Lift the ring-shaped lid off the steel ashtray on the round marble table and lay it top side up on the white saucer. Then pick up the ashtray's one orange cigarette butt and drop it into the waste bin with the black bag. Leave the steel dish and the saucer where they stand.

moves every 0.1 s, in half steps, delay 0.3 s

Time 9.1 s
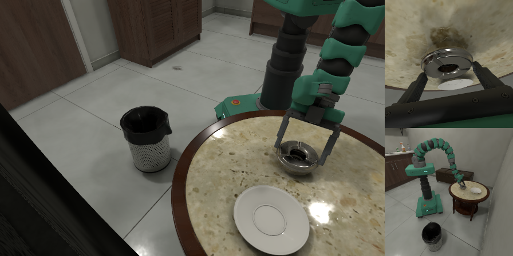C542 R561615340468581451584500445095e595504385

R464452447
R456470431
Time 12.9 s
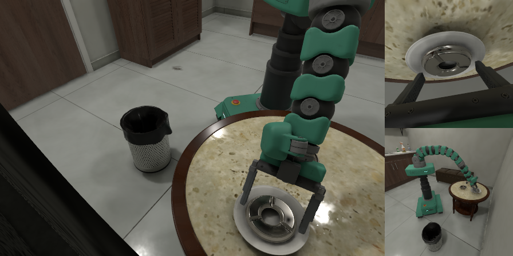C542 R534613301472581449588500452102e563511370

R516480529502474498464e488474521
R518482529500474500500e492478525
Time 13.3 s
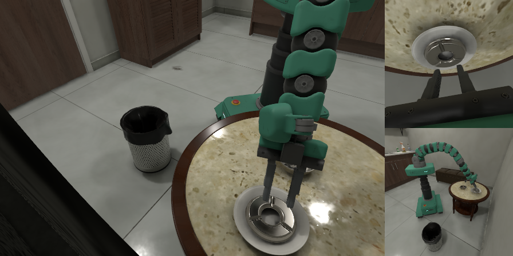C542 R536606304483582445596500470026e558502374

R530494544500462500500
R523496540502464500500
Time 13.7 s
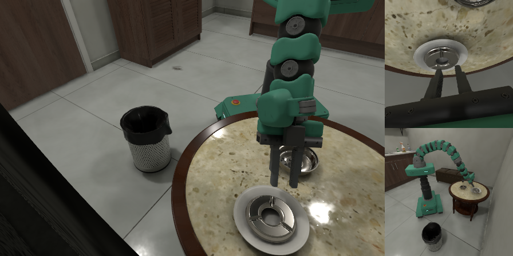C542 R541605313497581442600501496026e553499382

R522498546500464500500
R520500545500464500500
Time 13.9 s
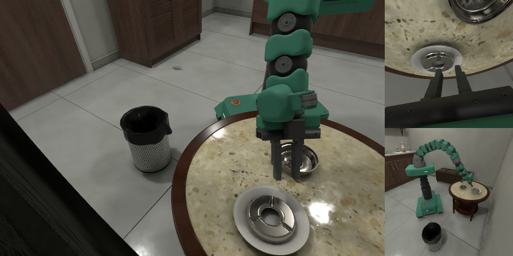C542 R544605318505582443600500510026e549497384

R520502547502462500500
R520500547502462500500
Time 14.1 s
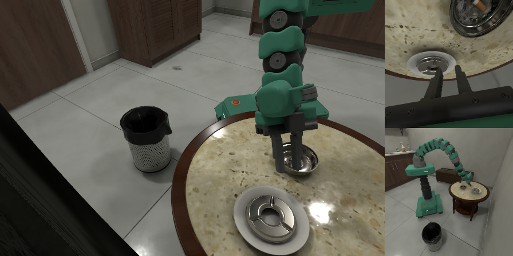C542 R547604323513582444597500523026e546496387

R520498547502464500500
R518500549502464500500
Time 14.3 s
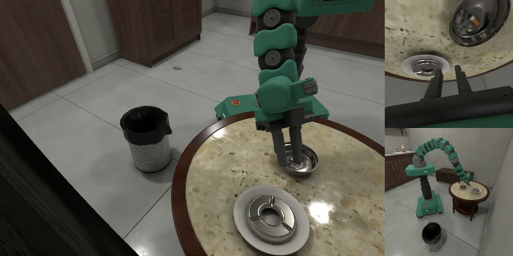C542 R549605328520582446593501536026e542496389

R520500547502462500500
R518498547500464500500
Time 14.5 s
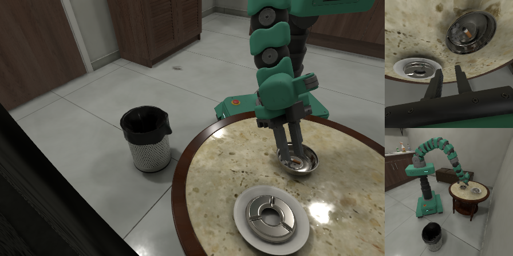C542 R552605333527582450588500548026e539495390

R516500545500466500500
R515500539502472500500
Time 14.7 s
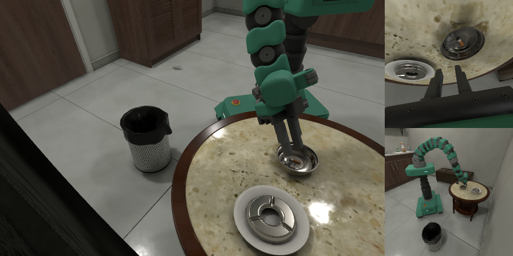C542 R554605338534582454580500560026e537494391

R510500523502482500500
R501498508
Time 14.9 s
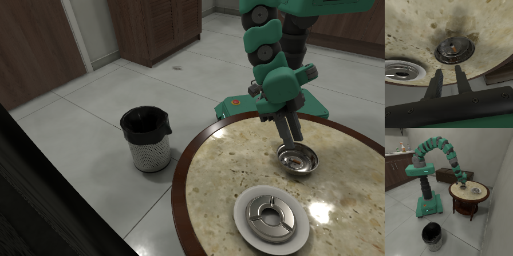C542 R556605343539582458572501569026e535494392

hold
hold
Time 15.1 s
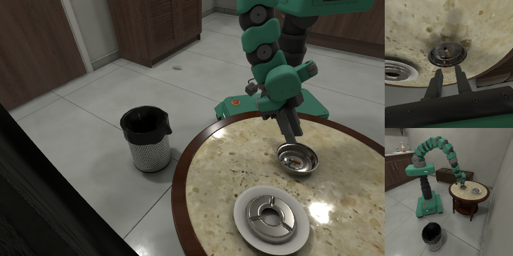C542 R558605345542582462567500574026e535494392

R509516491
R517534483
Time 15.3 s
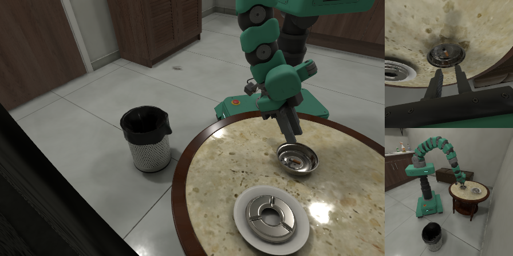C542 R558605346542582462566500575026e534494392

R520544480
R516546481
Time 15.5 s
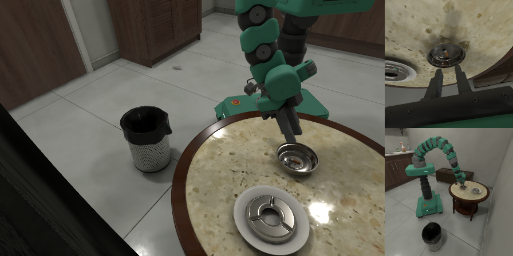C542 R558607345543582462566500575026e535495391

R515542483
R511534489
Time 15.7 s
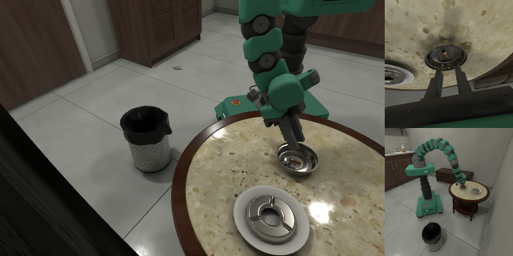C542 R561612343543582463566500575026e537500389

R509526493
R505518494
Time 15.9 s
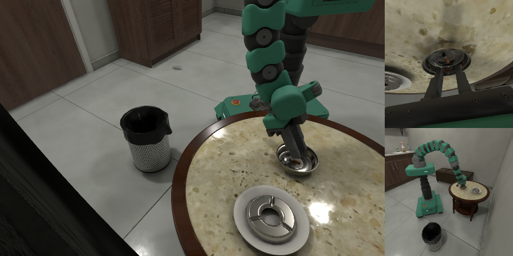C542 R562617341543582463566500575026e539505386

R502506496
hold
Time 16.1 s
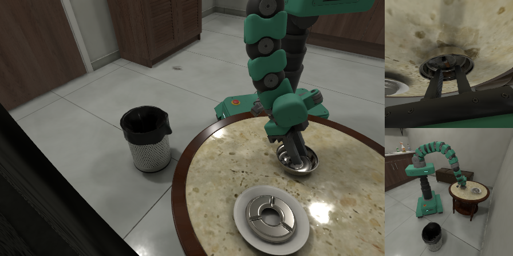C542 R563620340543582463566500575026e540507386

hold
R500498500500500500496
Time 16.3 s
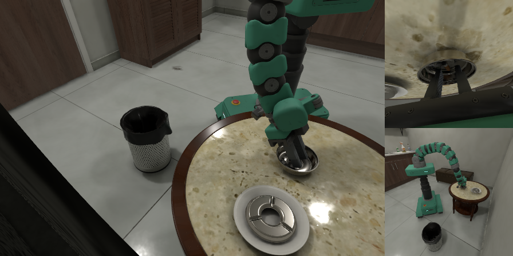C542 R564622340543582463566500575026e541510385

hold
R500498500500500500496
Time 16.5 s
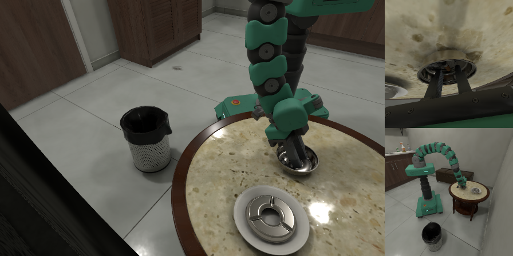C542 R564622340542582462566500575026e541510385

R500498500500500500496
R500498500500500500496
